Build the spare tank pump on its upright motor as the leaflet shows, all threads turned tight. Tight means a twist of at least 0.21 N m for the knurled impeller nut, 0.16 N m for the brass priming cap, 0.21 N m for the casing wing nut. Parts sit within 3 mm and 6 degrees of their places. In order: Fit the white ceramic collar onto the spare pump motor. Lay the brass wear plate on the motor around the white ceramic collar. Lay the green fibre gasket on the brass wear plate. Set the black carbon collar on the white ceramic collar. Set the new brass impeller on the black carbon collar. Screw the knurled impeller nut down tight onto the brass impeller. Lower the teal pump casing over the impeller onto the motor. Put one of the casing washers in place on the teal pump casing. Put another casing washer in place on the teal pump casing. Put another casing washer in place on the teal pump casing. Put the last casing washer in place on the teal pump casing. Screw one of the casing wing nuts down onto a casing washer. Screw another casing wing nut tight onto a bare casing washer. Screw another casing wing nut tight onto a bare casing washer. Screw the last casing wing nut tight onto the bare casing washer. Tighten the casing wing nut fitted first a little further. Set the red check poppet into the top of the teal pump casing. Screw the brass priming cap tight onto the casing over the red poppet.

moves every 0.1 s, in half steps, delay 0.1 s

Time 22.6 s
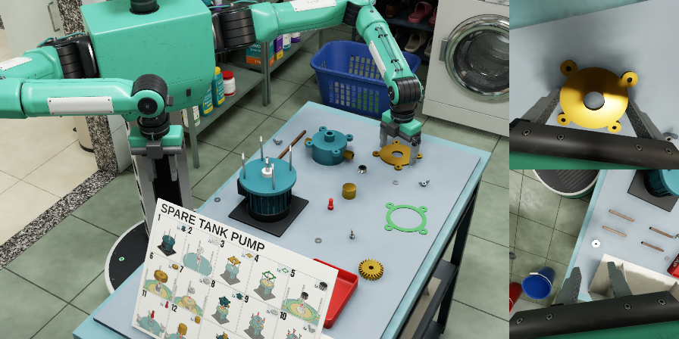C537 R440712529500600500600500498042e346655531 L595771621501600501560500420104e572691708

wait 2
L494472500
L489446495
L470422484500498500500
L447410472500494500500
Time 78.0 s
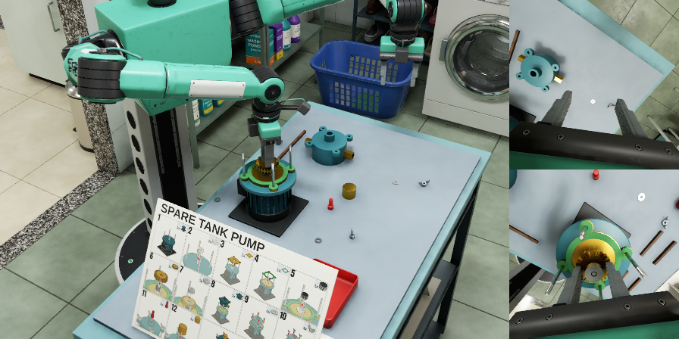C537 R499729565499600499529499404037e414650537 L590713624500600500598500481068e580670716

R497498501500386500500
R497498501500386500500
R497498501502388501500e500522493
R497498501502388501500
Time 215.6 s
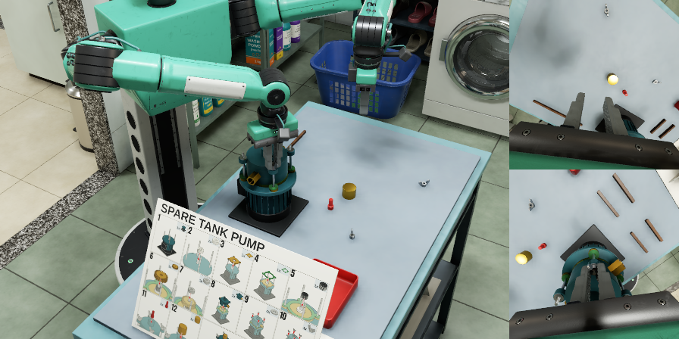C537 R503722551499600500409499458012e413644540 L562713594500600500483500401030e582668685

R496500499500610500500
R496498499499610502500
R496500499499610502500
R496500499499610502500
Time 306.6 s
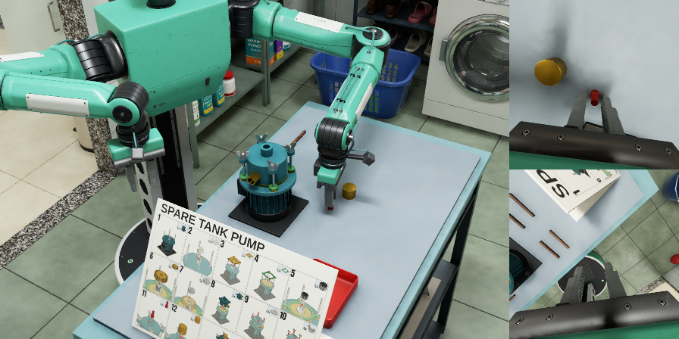C537 R429711522499600500409500458032e338651540 L539766565500600500462500407013e574697651

hold
hold
hold
L501472503
L499444502
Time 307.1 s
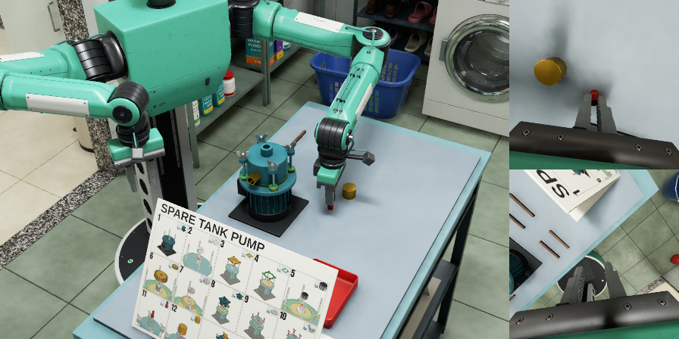C537 R429711522499600500409500458032e338651540 L539765565500600500462500407010e574697651

L496414502e501458496
L493398503e501448496
L489384502e499446497
L483386503e496452492
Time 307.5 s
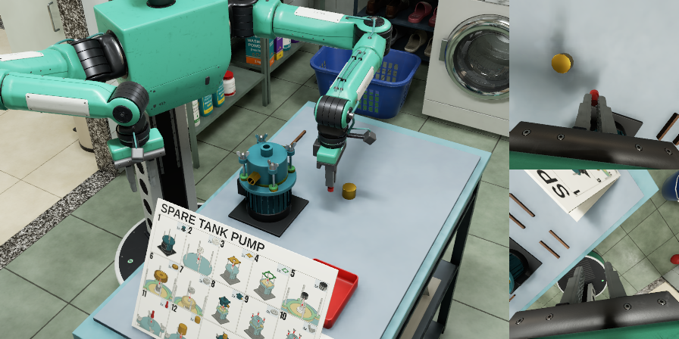C537 R429712522499600500409500458032e338651540 L539747565500600500462500407010e575689651

L476384503e492450487
L468388505e489446485
L456392504
L444398503
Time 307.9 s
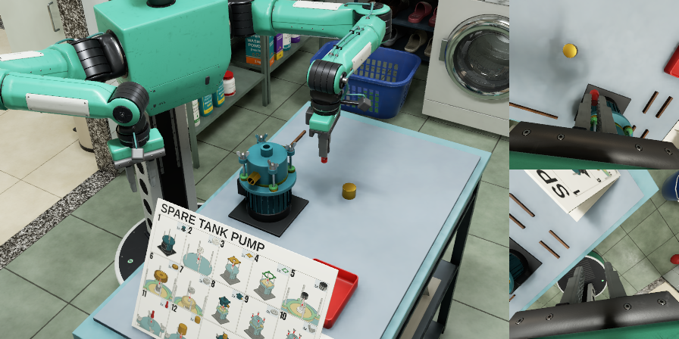C537 R429712522499600500409500458032e339651540 L533723565500600500462500407010e574678649

L428408502
L415424504
L402448505e466464457
L396472506e464474453
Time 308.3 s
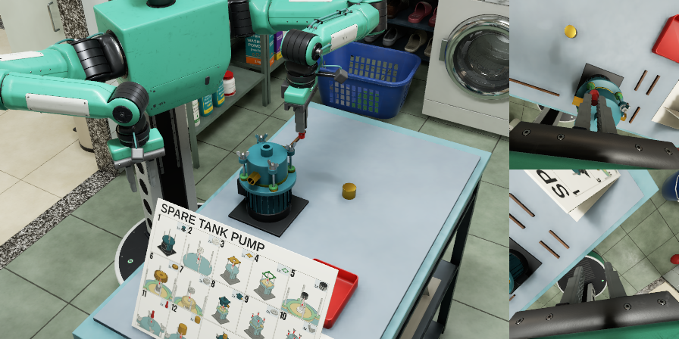C537 R429711522499600500409500458032e339651540 L517706565501600500462500407010e568668643

L407500504e467490456
L424520504e474506463
L456530504e488512479
L483528503
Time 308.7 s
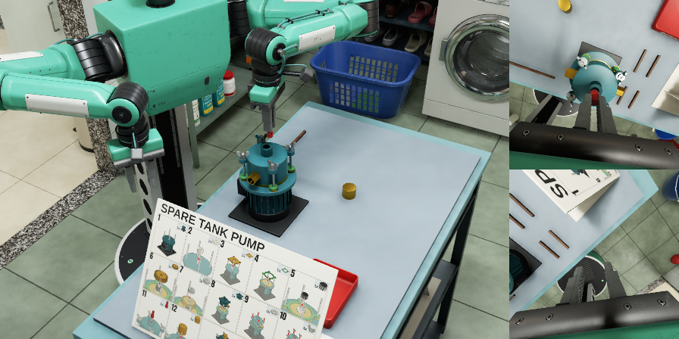C537 R429712522500600500409500458032e339651540 L499706566501600501462501407010e562665634

L498518503
hold
hold
hold
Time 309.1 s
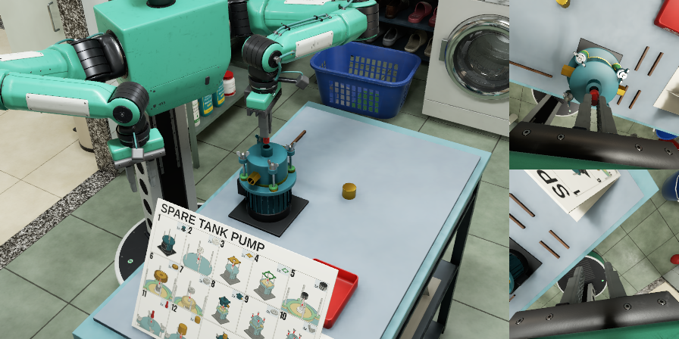C537 R429711522499600500409500458032e339651540 L498710566500600500462501407010e561666633

L502504504
L502510504
L502514504
L501516503
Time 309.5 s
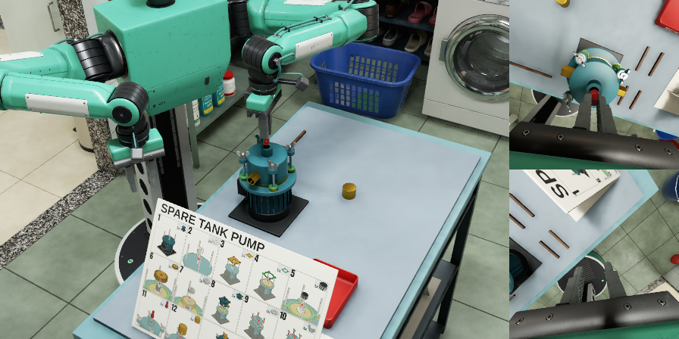C537 R429711522500600500409500458032e339651540 L498711566500600500462501407010e562667633

L501516503
L501514503
L501508503
hold
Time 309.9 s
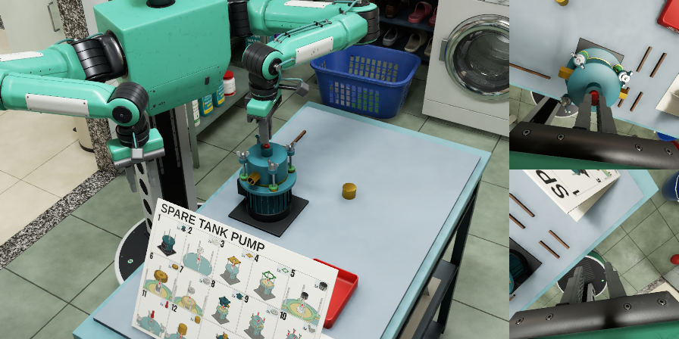C537 R429711522500600500409500458032e339651540 L498715566500600500462501407010e562669633

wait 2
L501512503
L501522503500500500516
L502518504
hold
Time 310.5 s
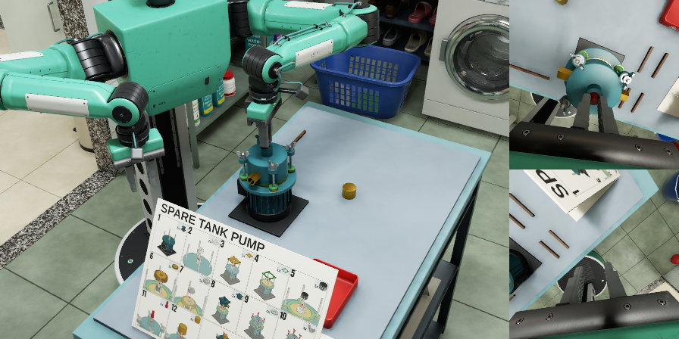C537 R429711522500600500409500458032e339651540 L498717566500600501462501407024e562671633

L499500504
hold
hold
hold
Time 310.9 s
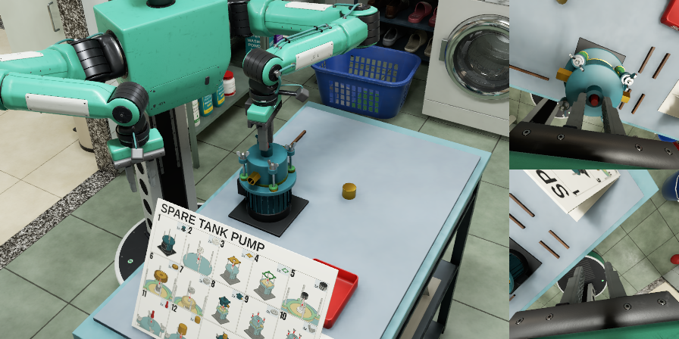C537 R429711522500600500409500458032e339651540 L498718566500600501462501407026e562671633

L508474503499494502528
L518452505499484502500
L544450513498460499500
L567466519500434500500e525478544
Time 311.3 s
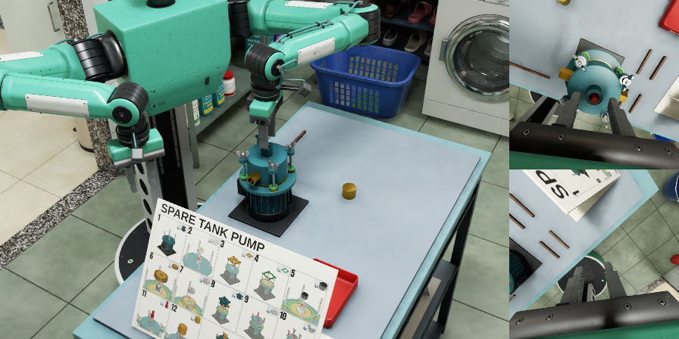C537 R429712522500600500409500458032e339651540 L500714566500600500467500406053e563669634

L587488521500418500500e535488558
L595508521500412500500e535500558
L596526523500410500500e535512558
L593538523500410500500e534518560
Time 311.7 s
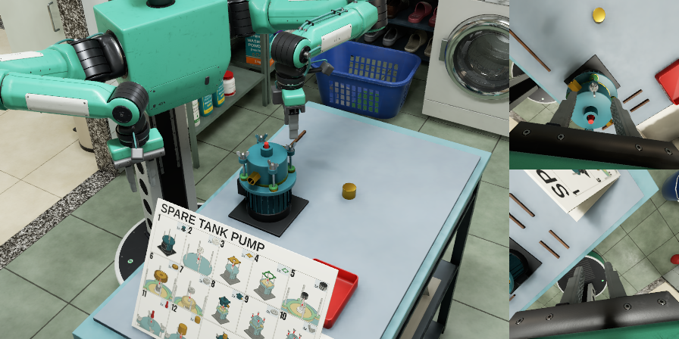C537 R429711522500600500409500458032e339651540 L516711570500600500521500402054e570667645

L593552523500410500500
L593564523500410500500
L590578521501414498500
L584588519501422498500e519536540
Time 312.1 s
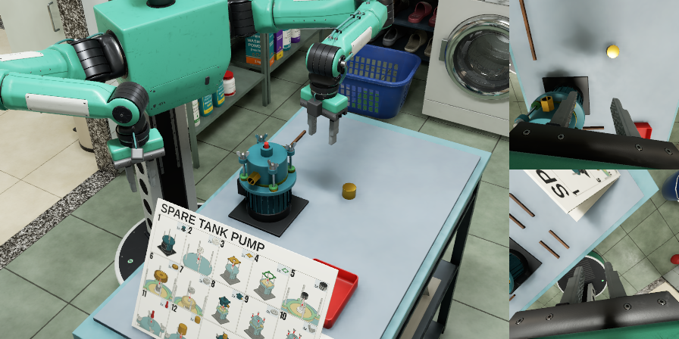C537 R429711522500600500409500458032e338651540 L536721574499600500577501436054e576672658

L571598517498434499500
L557604515498446499500
L538600512500462500500
L523588506500476500500
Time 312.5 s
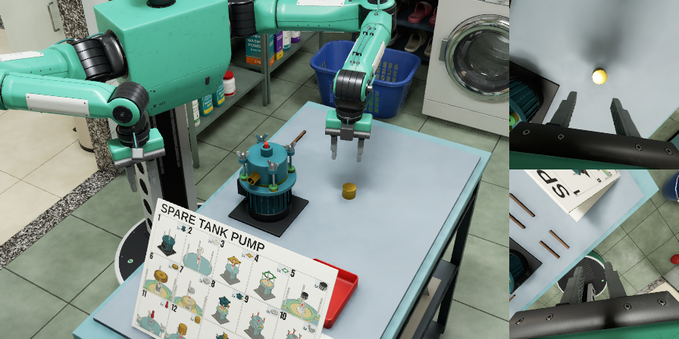C537 R429711522499600500409500458032e338651540 L551742577500600500598500480054e580681666

L508566503e501528496
L502546504e499512494
L499520502498500499500e497506491
L499506502
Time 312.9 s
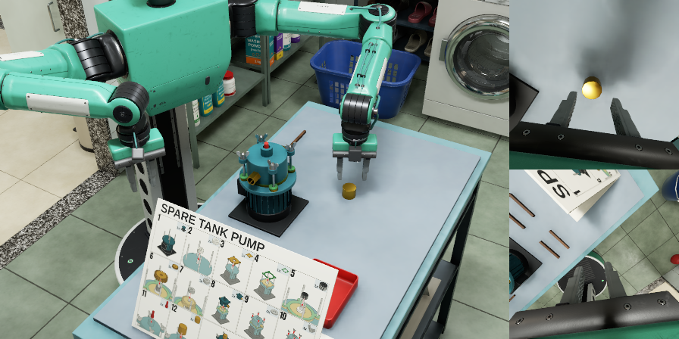C537 R430711522499600500409500458032e338651540 L555757578499600500600501491054e580687666

hold
L499498502500500500500
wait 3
L499496502
hold
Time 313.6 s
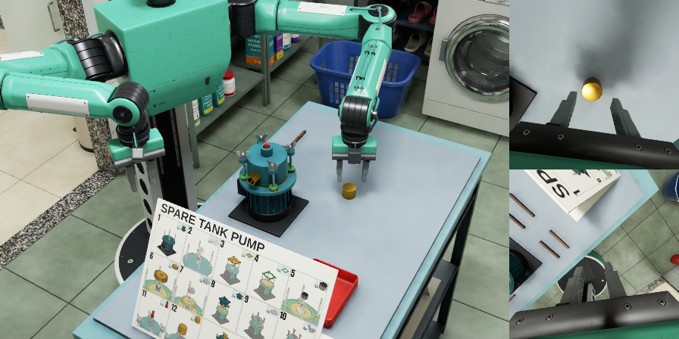C537 R429711522499600500409500458032e339651540 L554758577500600500600500491054e580687666

hold
hold
L496510502500484500500
L495524504500468500500
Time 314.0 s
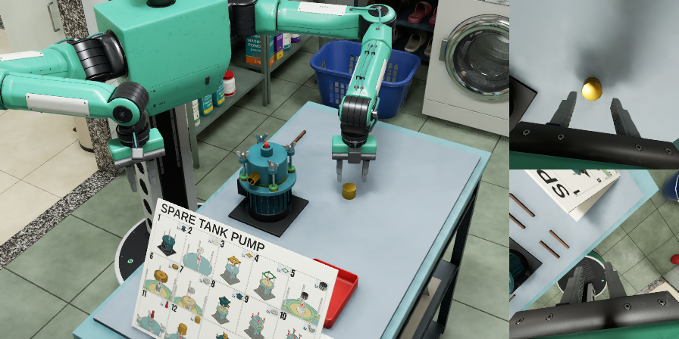C537 R429711522499600500409500458032e339651540 L554758577500600500600500492054e580687666

L495532504500466500500
L495534504500472500500
L498538503
L499540502
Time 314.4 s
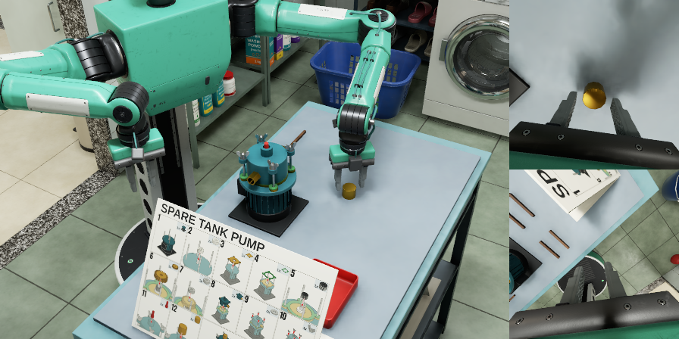C537 R429711522499600500409500458032e339651540 L553765578500600501599500514054e580690665

L499534502
L501526503
L501514503
hold
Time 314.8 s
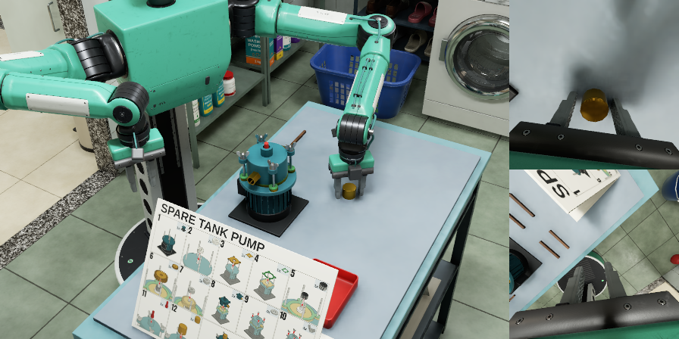C537 R429711522499600500409500458032e339651540 L553772578500600500599500514054e580694665

hold
L499502502500498500474
hold
hold
hold
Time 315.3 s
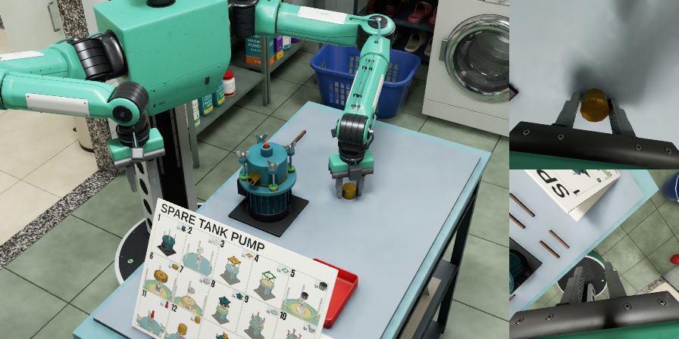C537 R429711522499600500409500458032e339651540 L553772578500600500599500515037e580694665

hold
hold
L501476503e501482498
L498446503
L494408501501494498500
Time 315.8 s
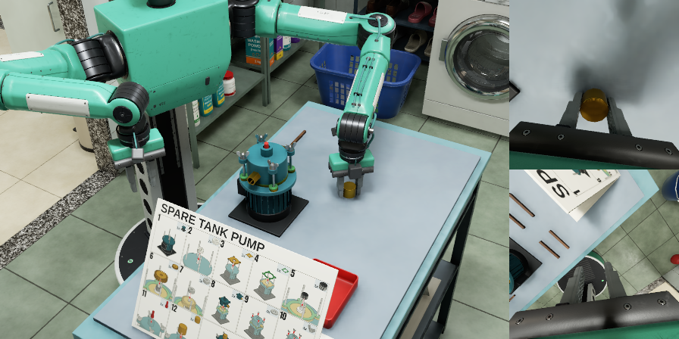C537 R430712522499600500409500458032e339651540 L554769578500600500599500515037e580693665

L486388500500488500500
L478380497500478500500
L469382496500470500500e495448489
L457386492500458500500e490444479
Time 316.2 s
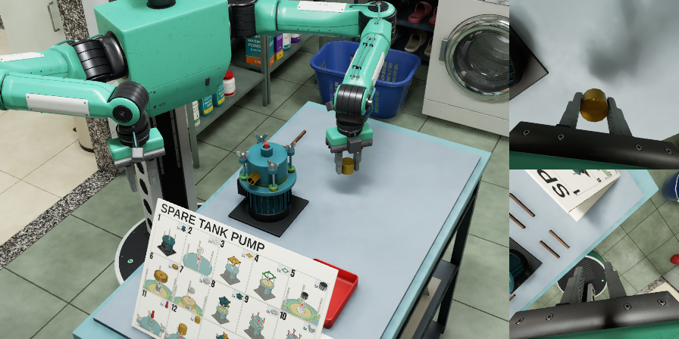C537 R429711522499600500409500458032e338651540 L550746577500600500596500527037e580685666

L448390491500448500500e486446471
L437398489500438500500e482450463
L430404486500430500500e478450458
L425416485499424502500e475452456
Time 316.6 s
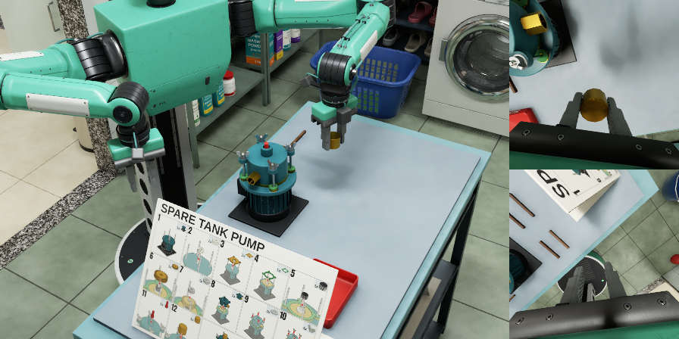C537 R429711522499600500409500458032e339651540 L539724575500600500578500562037e578673661

L423430486499420502500e472454456
L423442486500420500500e469456454
L423452486500420500500e467460453
L423462486499420502500e466464455
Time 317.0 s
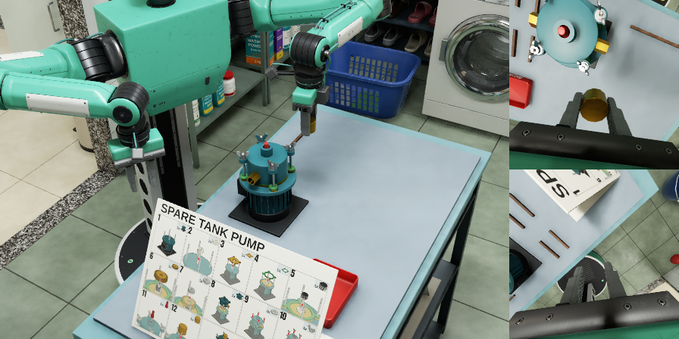C537 R429711522499600500409500458032e339651540 L523710571501600500532500595037e572662652

L424472487499420502500e463466455
L425484485499420502500e462470457
L429496487500424500500e463474458
L439514490500436500500e470486462
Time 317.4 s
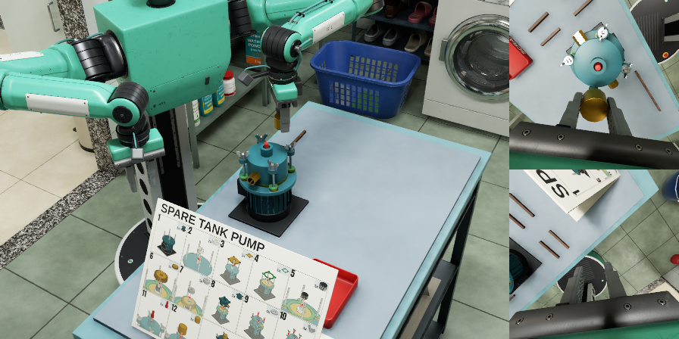C537 R429712522499600500409500458032e339651540 L507706567500600500475500597037e564654643

L454524493499452502500e477498470
L475532497499472502500
L492530502500488500500
L501518503
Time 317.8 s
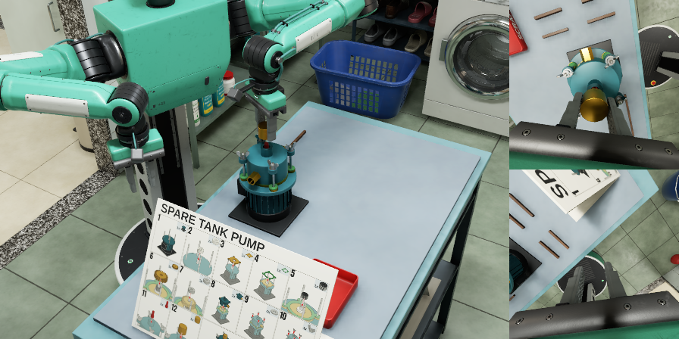C537 R429712522500600500409500458032e339651540 L498711566500600500448500585037e559653637

L501506503
hold
hold
hold
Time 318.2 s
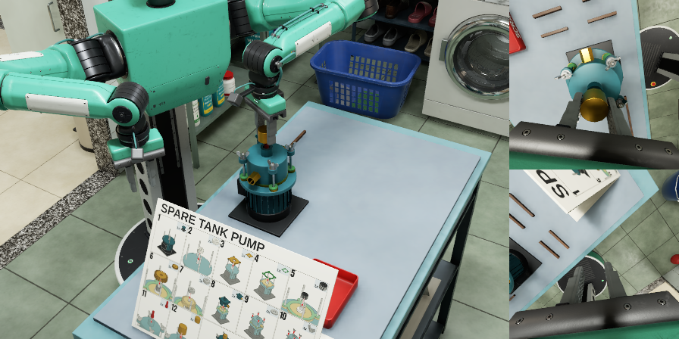C537 R429711522500600500409500458032e339651540 L498713566500600501447500585037e559654636

hold
L504498505
hold
hold
hold
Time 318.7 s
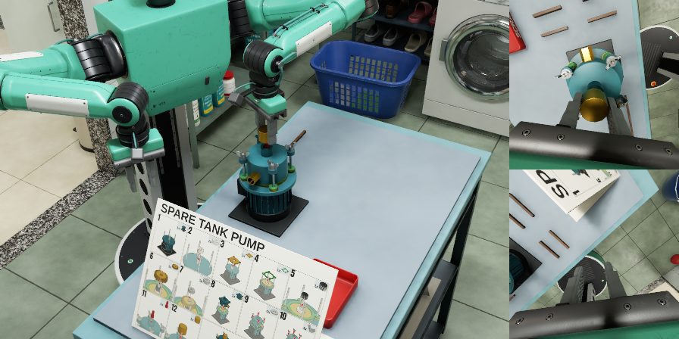C537 R429711522500600500409500458032e339651540 L499713566500600501447500585037e560654636

L501512506
L501524506
L501528506
L499522504
